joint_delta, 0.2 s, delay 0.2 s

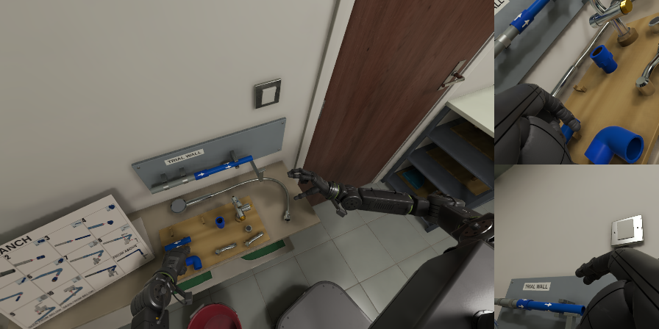R joints 12 46 -40 116 64 17 4, 496 -81 161, 55 79 -28, 50 -4 87, 81, tips 13 -11 103, 20 89 104, 5 90 105, -8 33 56, -18 33 51. L joints 68 72 -86 90 -64 33 135, 542 334 56, 13 -13 -98, -72 67 -18, 26, tips 12 -13 105, 13 -66 105, 5 -37 62, -8 -34 55, -18 -33 50. Torso joints 687. Base. Camera 271 270 826, 48 -34 -81, -60 -80 -2

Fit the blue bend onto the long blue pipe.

Rt500500500r500501499l500499499 L551482452484421524805500t500500500i500500500m500500500r500500501l501500500 B500500500
